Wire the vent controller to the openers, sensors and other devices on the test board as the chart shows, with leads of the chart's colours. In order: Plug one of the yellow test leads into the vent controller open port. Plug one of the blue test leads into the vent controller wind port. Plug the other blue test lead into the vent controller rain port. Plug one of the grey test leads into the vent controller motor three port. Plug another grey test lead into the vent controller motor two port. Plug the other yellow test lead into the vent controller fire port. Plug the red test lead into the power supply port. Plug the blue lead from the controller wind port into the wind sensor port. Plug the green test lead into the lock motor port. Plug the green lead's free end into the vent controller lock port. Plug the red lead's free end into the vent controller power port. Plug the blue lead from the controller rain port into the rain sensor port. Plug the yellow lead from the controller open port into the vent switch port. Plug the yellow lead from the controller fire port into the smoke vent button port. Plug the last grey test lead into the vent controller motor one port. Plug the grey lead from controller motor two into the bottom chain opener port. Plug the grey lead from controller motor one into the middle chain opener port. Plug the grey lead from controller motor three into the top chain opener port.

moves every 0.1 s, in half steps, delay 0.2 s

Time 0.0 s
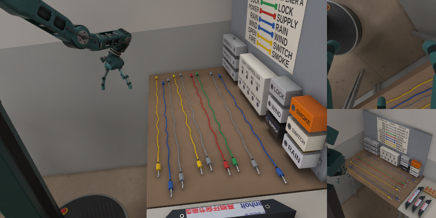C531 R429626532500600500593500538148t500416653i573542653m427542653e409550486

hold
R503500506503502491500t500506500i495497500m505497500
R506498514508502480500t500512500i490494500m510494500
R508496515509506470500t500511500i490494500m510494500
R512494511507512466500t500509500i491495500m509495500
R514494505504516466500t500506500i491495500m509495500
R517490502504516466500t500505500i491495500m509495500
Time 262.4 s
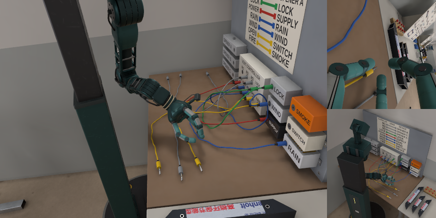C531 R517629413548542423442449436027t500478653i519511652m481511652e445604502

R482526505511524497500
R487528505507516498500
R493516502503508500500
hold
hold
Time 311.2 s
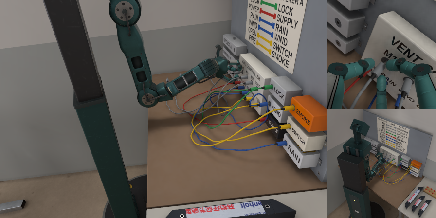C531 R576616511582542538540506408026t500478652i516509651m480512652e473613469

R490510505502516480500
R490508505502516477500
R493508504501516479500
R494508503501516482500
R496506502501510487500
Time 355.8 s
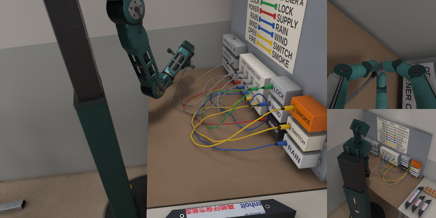C531 R526623574539551577589457483013t500484652i510506650m486508653e478612482

R544460462501538499500
R544462462500538500500
R545464463500540500500
R547464464500540500500
R548466466500538500500
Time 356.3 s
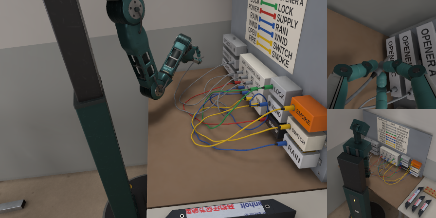C531 R539613563563550559578457454013t500484652i510506650m486508653e477612481

R550466464499538499500
R551468466499538499500
R551470469501538499500
R553472470501538499500
R553476473500536500500
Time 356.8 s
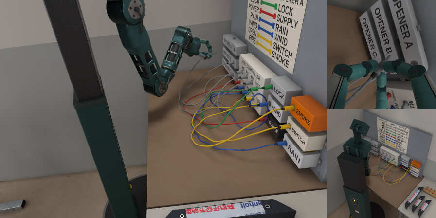C531 R552604553579550534557457431013t500484652i510506650m486508653e481611484

R549480477500534500500
R542486484499522499500m504497498
R532492492
R520496496
R507498498
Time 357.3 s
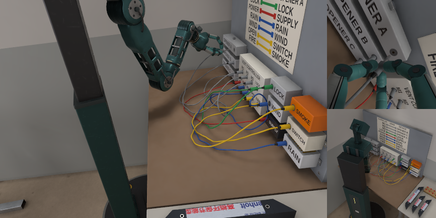C531 R565599547586550512537456418013t500484652i510506650m486508653e487608491

R501500499
R500500500
hold
hold
R507500501500502511500
R514498502501506520500
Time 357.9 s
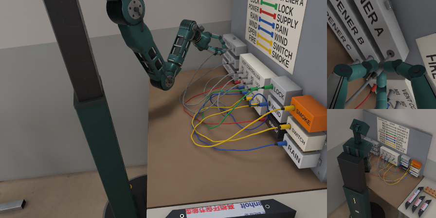C531 R566599547586550512537456418013t500484652i510506650m486508653e489607491

R519496504499506516500
R518500501499502507500
R518500501
R517498499
R511498500
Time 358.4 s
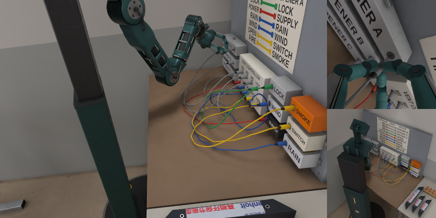C531 R570599547581558510539460417013t500484652i511506650m486508653e495604495

hold
R501500501
hold
Rt500504498i498499499m506496496
R500502500t500506497i495497498m509494495
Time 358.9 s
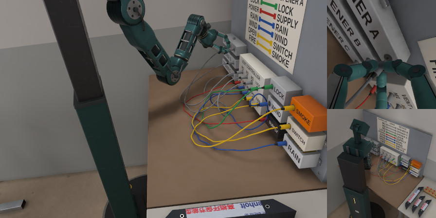C531 R572599547581558510539460417013t500484652i511506650m486508653e496604495

Rt500507497m509494495
R503502500i496498498
R508500500
R513500501
R514500500t500508497i499499499m509494495
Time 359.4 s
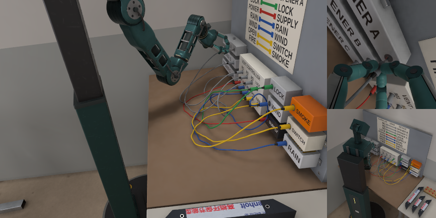C531 R572599547581558510539460417008t500484652i506503648m487508652e496604495

Rt500509496i497498498m511493494
R511500500t500511495i495497497m513492493
Rt500512494i494496496m515491491
Rt500514493i492495495m517489490
Rt500515492i491494493m518488488
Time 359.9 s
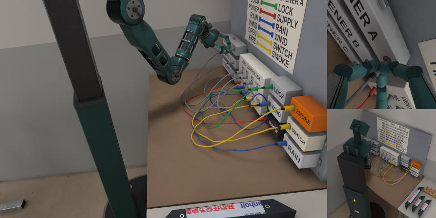C531 R574599547581558510539460417007t500485652i505503647m487507651e497603495

Rt500508496i495497496m510493494
Rt500501500i499500500m501499500
Rt500499500i501501500m499500500
Rt500498500i502501501m499501500
Rt500498500i503502501m498501500
Rt500498500i504502501m498501500
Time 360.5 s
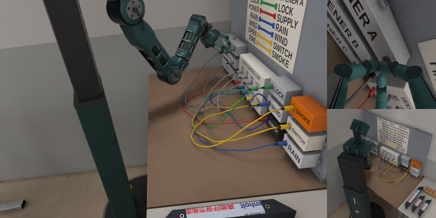C531 R574599547581558510539460417008t500484652i504502647m486508652e497603495

Rt500495500i508505502m496503500
Rt500496500i509505503
Ri509505503
Ri506504502
R497502500500500494500i504502502
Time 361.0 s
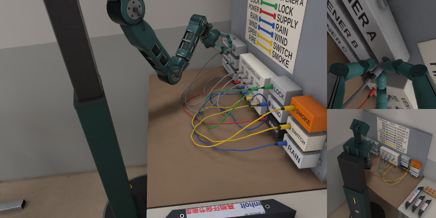C531 R575599547581558510539460417021t500478652i512507649m482510652e497603495

R494506500501502482500
R492510500502502472500i502501501
R490512499502504469500
R493510499502504469500
R492510500502504469500
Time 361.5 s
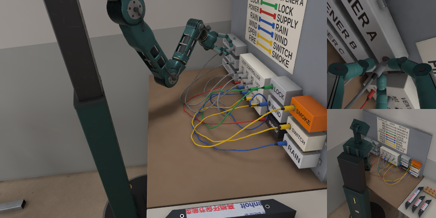C531 R574600547587549509533456417027t500478652i519511652m481511652e492606493

R493510499500502473500
hold
hold
hold
Rt500505500i496498500m503498500
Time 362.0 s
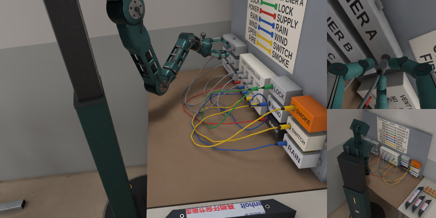C531 R572602547596528507520451415028t500478652i519511652m481511652e482610486

hold
Rt500505500i496498500
Rt500505500i496497500m503498500
Rt500504500i496498500m503498500
Rt500505500i496497500m503498500
Rt500499500i495497500m504498500
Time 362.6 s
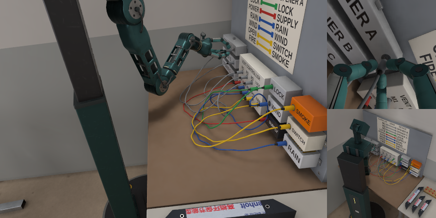C531 R572602547596528507521451415018t500484652i515509652m484509652e482610486

R500500500t500499500i500500499
Rt500505498i495497497m504498498
Rt500514493i485491490m514492491
Rt500517492i480488488m518490488
Ri481489488
R503500500
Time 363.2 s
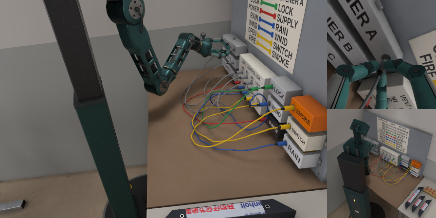C531 R572602547596528507521451415011t500487652i512507652m488507652e482610486

R510500501
R518500501t500515492i480489488m519490488
R524500501t500517490i478488485m521488486
R530500500t500519489i476487483m523487484
R535502500t500520488i475486482m524487483
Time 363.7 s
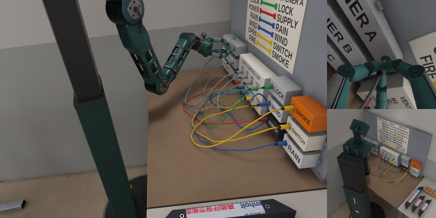C531 R573602547596528508521451415009t500488652i511506652m488507651e483610486

R537502499
R527502500
R514502500
R506502500
R501502499
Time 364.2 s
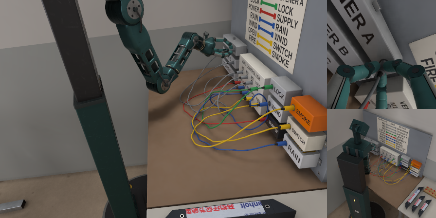C531 R576601547596528508521451415009t500488652i511506651m488507651e485609488

hold
hold
Rt500516491i480488487m519489488
Rt500506497i492495496m508495496
Rt500499500i501500500m499500500
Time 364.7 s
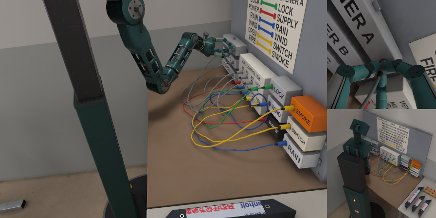C531 R576601547596527507521451415009t500488652i511506651m488507651e484609487

Rt500499500
Rt500499500i501501500m499501500
Rt500498500i501501500m498501500
Rt500494500i504502500m496503500
Rt500493500i506503500m495503500
Ri506504500
Ri503502501m498501501
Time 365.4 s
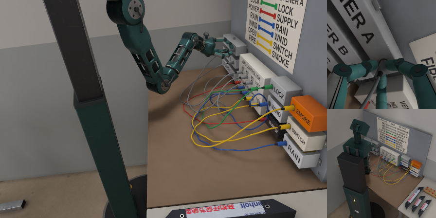C531 R577602547596528507521451415019t500482652i515509652m484509651e484609487

hold
R494496500
R490492499
R481484496
R474474495501500499500
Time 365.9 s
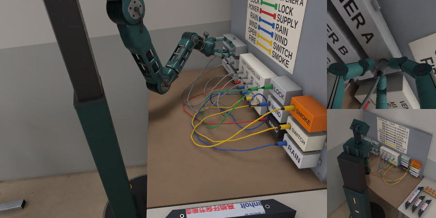C531 R576601547596528507521451415027t500478652i519511653m481511652e484609487

R471460492505498494500
R477450484508498491500
R496452455508500491500
R517462426504502493500
R531472406500504494500
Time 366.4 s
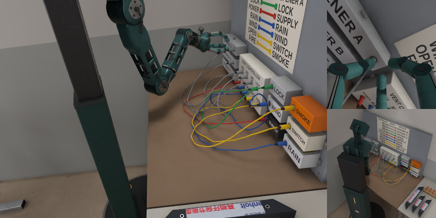C531 R570592544597523510520454414027t500478652i519511653m481511652e482610486

R533478400498506496500
R533480397496508496500
R530484397496508496500
R526488396496508496500
R522490395494510497500
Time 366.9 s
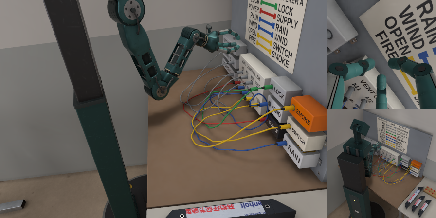C531 R578585519598519505514452413027t500478652i519511653m481511652e482611478

R518492393494510497500
R515494393494510497500
R510498392493510499500
R508502392493512499500
R502504392494512500500
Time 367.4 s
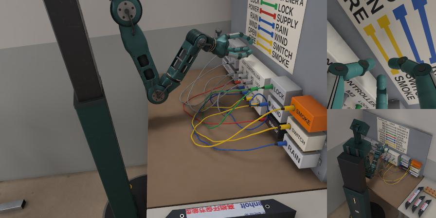C531 R583583491599516497507448415027t500478652i519511653m481511652e482612472

R498506391494510500500
R492508391493510502500
R488512393494510503500
R484514394496510502500
R479516396496508502500
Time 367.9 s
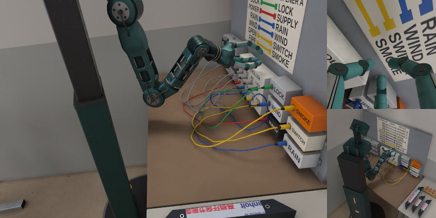C531 R582584463598516488500443418027t500478652i519511653m481511652e481612466

R472520398497506503500
R467524398500506503500
R460530402503504503500
R454538408506502503500
R449546417511498502500
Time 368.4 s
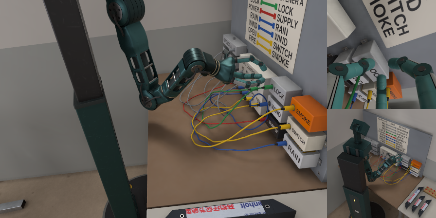C531 R575590436597518483496442419027t500478652i519511653m481511652e479612460

R445556430516494501500
R453566453523488499500
R467574480528484499500
R490570510527484503500
R512562531522486509500
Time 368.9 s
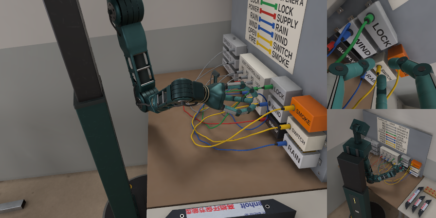C531 R563604418598520492503454411027t500478652i519511653m481511652e474612457

R521550536516488512500
R518540528512492511500
R510524515507496507500
R503510506503498503500
hold
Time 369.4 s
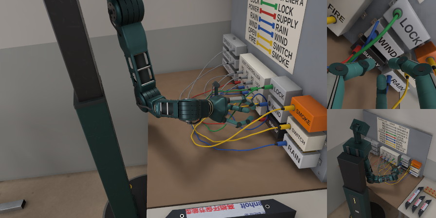C531 R565618425596527506515470406027t500478652i519511653m481511652e474612457

hold
R499498521
R499498542
R499500551
R503500544
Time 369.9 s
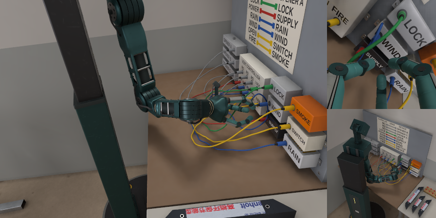C531 R565618428596528507516471406027t500478652i519511653m481511652e474612458

R516500526
R530500512
R540500504
R545500504
R548500507
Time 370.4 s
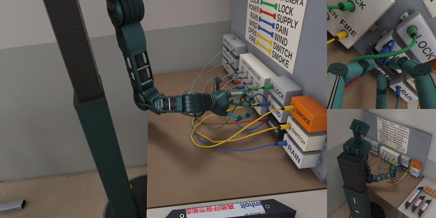C531 R569618436596528507515470406027t500478652i519511653m481511652e472613462

R544500508
R527500506
hold
R500498500t500500501
hold
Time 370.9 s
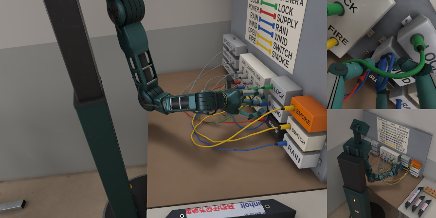C531 R579619437596528507516470406027t500478652i519511653m481511652e478612459

hold
hold
R500500500486498500500
R500500500470494500500
R500500500463492498500t500500499
R501500501463494498500
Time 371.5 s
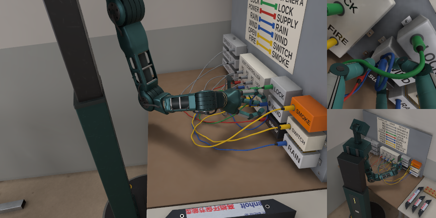C531 R579618437596528507516467407027t500478653i519511653m481511652e478612459

R500500503463494498500
R499500504463494498500
R497500506462492500500
R497500506462492500500
R499500504460494499500
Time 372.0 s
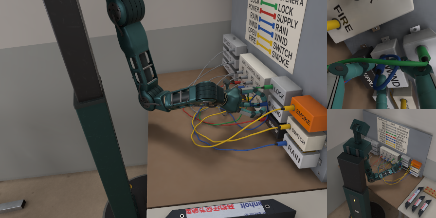C531 R579618437596528503520439423027t500478652i519511653m481511652e478612460

R500500506460494499500
R500502506462494500500
R502502504462494500500
R500500503462494500500
R500500503465494500500
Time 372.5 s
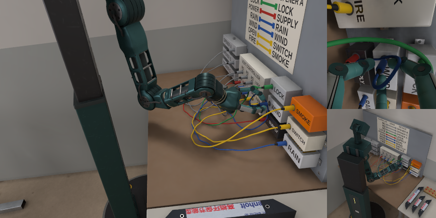C531 R579618437596528500524417449027t500478652i519511653m481511652e477613462

R500500503477496498500
R501500501490498499500
R500500500
hold
Rt500502500i497498500m502499500
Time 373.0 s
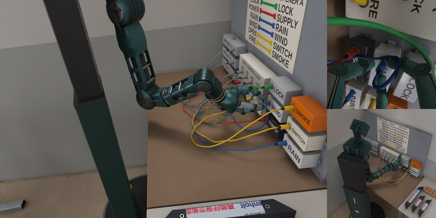C531 R579618437596526498525407471027t500478652i519511653m481511652e475613463

Rt500504500i495497500m504498500
Rt500504500m504498500
Rt500504500i495497500m504497500
Rt500504500i495497500m504497500
Rt500504500i495497500m504497500
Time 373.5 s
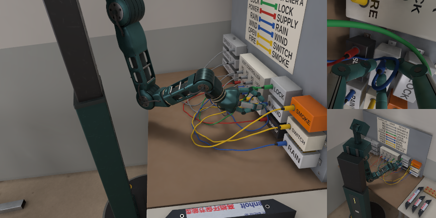C531 R579618437596526498525407471019t500482652i515508653m485509653e475613463

Rt500499500i497498499m505497500
Rt500501499m502499499
Rt500510496i487493493m511493494
Rt500517492i479488487m519489487
Rt500516492i479488486m519489487
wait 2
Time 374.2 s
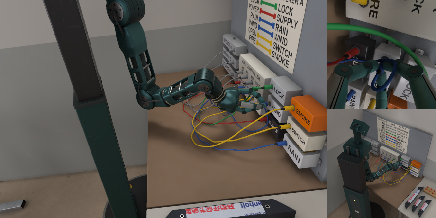C531 R579618438596526498525407471010t500485652i511506653m489506652e475613463

R506502500
R513502501
R518500501t500516492i479488486m520489487
R527500500t500518490i477487484m522487485
R531502502t500520489i474485482m524486483
R530502500t500521488i473485480m525485481
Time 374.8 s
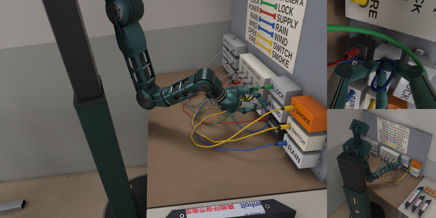C531 R579618438596527498525407471009t500485652i510506652m489506652e476613463

R524502501
R518502501
R511502500
R503502500
R503502500
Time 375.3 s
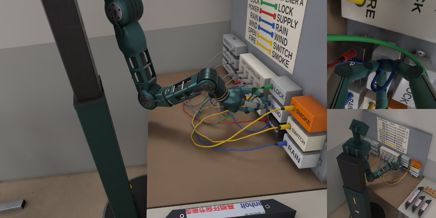C531 R582618438596527498525408471009t500486652i510506652m490506652e478612462

R503502500
hold
hold
Rt500518490i476486483m522487484
Rt500509495i489493492m511494493
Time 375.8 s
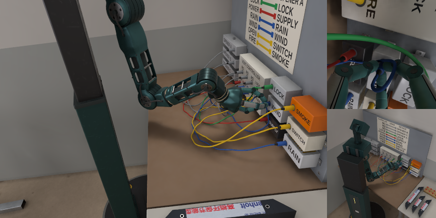C531 R582618438596526498525407471009t500486652i510506652m490506652e477613463

Rt500497499i503502498m497502499
Rt500493501i509505501m492505501
Rt500492501i509505501m491505501
Ri508505501
Rt500499500i506503500m497501500
Ri504502501
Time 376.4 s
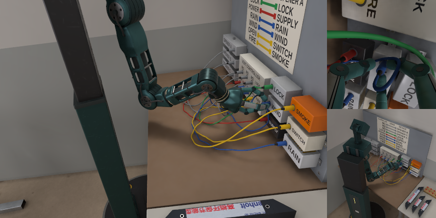C531 R582618437596527498525408471026t500478652i518510652m482510652e477613463

R500498500507502501500
R499500501518504501500
R497500500530506500500
R496500499533506500500i499500500
R494498497533506500500
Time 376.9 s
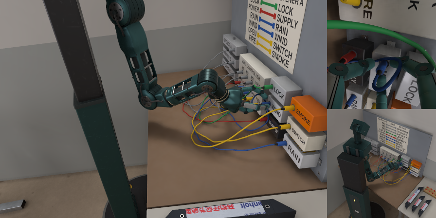C531 R582618438596527499524410463030t500478652i522513653m481511652e477613462

R496500499533506500500i498499499
R496500499534506502500
R496500499534506502500
R496500499533506500500i498499500
R496500499531506502500
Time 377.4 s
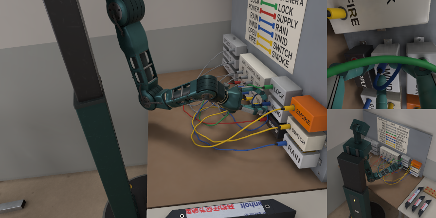C531 R580618437596527501522426436029t500478652i520512652m481511652e478612461

R497500500531504502500
R499500499531504502500
R499500499531506502500
R499500499531506502500
R499500499533506500500
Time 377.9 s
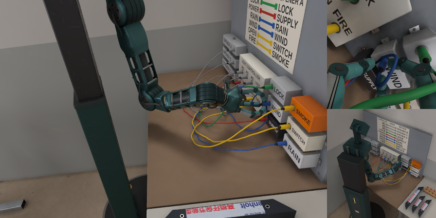C531 R579618437596528505519448417027t500478652i518511652m481511652e478612459

R497500497533506500500
R490500499526504502500
R479500499
R470500500
R466500501
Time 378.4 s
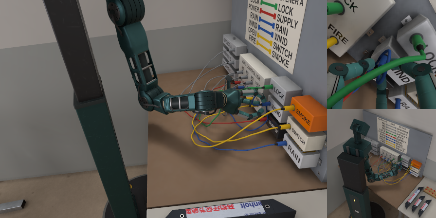C531 R578618437596528507516471406027t500478652i518511652m481511652e477612459

R466500498
R467500500
R467500500
R467500500
R474500498
